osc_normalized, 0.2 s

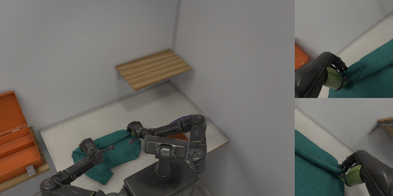R 551 -157 34, 40 1 -92, 92 2 40, 9, tips 15 36 124, 21 60 126, 4 60 125, -14 60 122, -29 62 110. L 567 123 43, 41 -1 -91, -91 0 -41, 15, tips 15 -34 123, 21 -63 125, 4 -64 124, -13 -62 121, -28 -64 109. Base. Camera -413 401 1429, 59 -41 -70, -54 -84 5

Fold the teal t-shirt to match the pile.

[-0.013, -0.001, 0.002, -0.005, 0.096, 0.000, 0.49, 0.002, -0.010, -0.002, 0.000, -0.007, -0.007, 0.000, 0.008, 0.000, 0.002, 0.019, -0.003, 0.002, 0.006, -0.004, -0.011, 0.001, -0.005, -0.004, 0.101, 0.002, 0.42, 0.000, 0.008, 0.004, 0.000, 0.000, 0.000, 0.000, 0.000, 0.000, 0.000, -0.019, 0.005, 0.000, -0.016, 0.000, 0.000, 0.000, 0.000]
